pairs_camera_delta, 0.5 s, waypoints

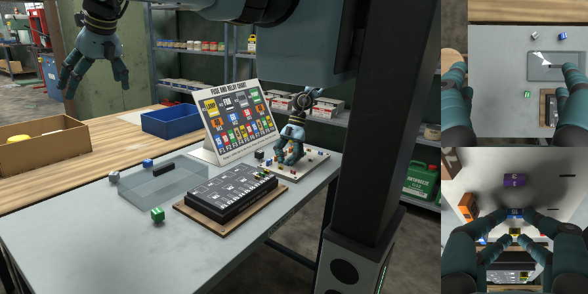R 235 51 1055, -26 96 10, 75 26 -61, 18, tips 19 -17 131, 19 17 131, -19 11 130, -19 -10 130. L -284 -142 662, -34 71 62, 67 -29 69, 112, tips 19 66 131, 19 -66 131, -19 -66 131, -19 66 131. Base. Camera 491, 0 -92 -38

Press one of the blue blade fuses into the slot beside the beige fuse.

R: position x=+0 y=-15 z=-7 grip=-18 thumb thumb_x=+0 thumb_y=+37 thumb_z=-24 index index_x=+0 index_y=-50 index_z=-43 middle middle_x=+0 middle_y=-45 middle_z=-40 ring ring_x=+0 ring_y=+45 ring_z=-41 | L: position x=+0 y=+0 z=+0 | base forward=+0 left=+0 turn_left=+0.0
